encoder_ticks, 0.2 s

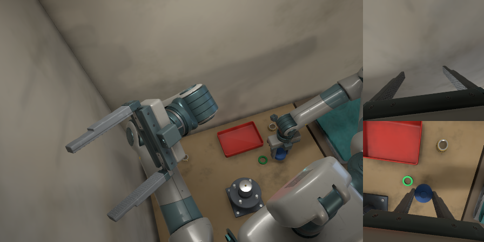R joints 76 54 -117 126 -122 65 -86, 407 -281 73, -1 0 -100, -22 -98 0, 57. L joints 91 0 -26 125 -111 -83 -166, 238 321 947, -36 88 30, -60 3 -80, 128. Torso joints 857. Camera -9 212 1379, 53 -12 -84, -45 -88 -16
2910,2665,711,3482,659,2790,1065,57,3081,2044,1756,3474,782,1106,161,128,857

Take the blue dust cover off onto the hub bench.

2889,2679,685,3416,641,2728,1014,47,3081,2045,1757,3473,783,1106,162,128,857
